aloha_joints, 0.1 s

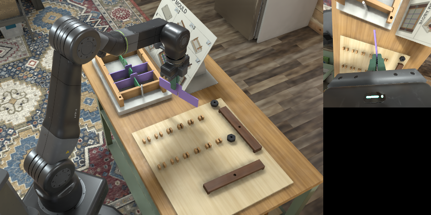R joints 25 33 73 -1 74 89, 501 -291 171, 0 0 -100, 92 -39 0, 3. Torso joints 348. Base. Camera -395 -523 1084, 63 20 -75, 30 -96 -1
[0.432, 0.579, 1.269, -0.016, 1.298, 1.549, 0.03, 0.348, 0.000, 0.000, 0.000]

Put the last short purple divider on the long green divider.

[0.306, 0.585, 1.264, -0.014, 1.297, 1.395, 0.00, 0.348, 0.000, 0.000, 0.000]
